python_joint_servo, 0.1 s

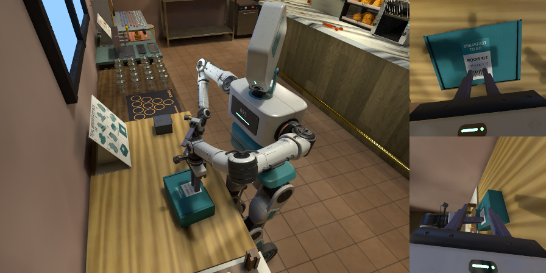R joints 36 91 -96 139 89 31 -130, 357 -175 159, 74 64 -21, -16 -14 -98, 60. L joints 101 14 -114 105 -86 67 -94, 391 21 90, 3 0 -100, -3 -100 0, 31. Torso joints 368. Base. Camera 681 703 1008, -34 -69 -64, -90 44 0
right.servo_j([0.636, 1.584, -1.669, 2.425, 1.546, 0.550, -2.266])
right.gripper.move(0.060)
left.servo_j([1.763, 0.241, -1.984, 1.828, -1.507, 1.171, -1.634])
left.gripper.move(0.031)
torso.move(0.368)
base.move(0.000, 0.000, 0.000)

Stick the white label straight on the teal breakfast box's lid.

right.servo_j([0.636, 1.585, -1.669, 2.427, 1.546, 0.550, -2.266])
left.servo_j([1.778, 0.247, -1.970, 1.835, -1.485, 1.186, -1.638])
